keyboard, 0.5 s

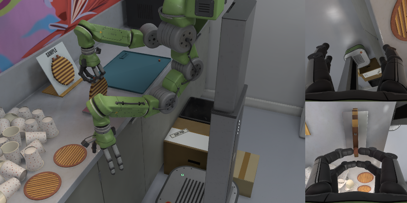R -306 770 1323, 0 100 0, 92 0 -40, 9, tips 18 -13 130, 18 12 130, -18 6 131, -18 -6 131. L -206 897 929, 0 100 0, -60 0 80, 126, tips 18 74 147, 18 -74 147, -18 -74 147, -18 74 147. Base. Camera 940, -2 56 83, 100 3 0

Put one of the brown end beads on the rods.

R> z15 thumb 0 -8 0 index 0 8 0 middle 0 11 0 ring 0 -11 0
